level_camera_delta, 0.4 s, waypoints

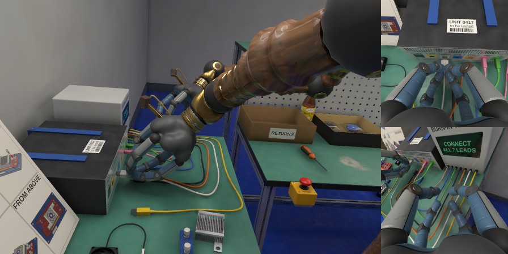R -46 394 927, -55 56 -62, 11 78 61, 36, tips 0 -28 179, 28 0 179, 0 27 179, -27 0 179. L -103 397 632, -68 73 -4, -56 -49 67, 6, tips 0 13 178, 12 0 178, 1 -13 178, -14 2 178. Camera 454, 3 39 92, 100 -8 0

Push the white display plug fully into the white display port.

R500500500501500499500t500500500i501500500m500501500r499500500 L495499500500500502494t500499499i497500499m499504498r504499498
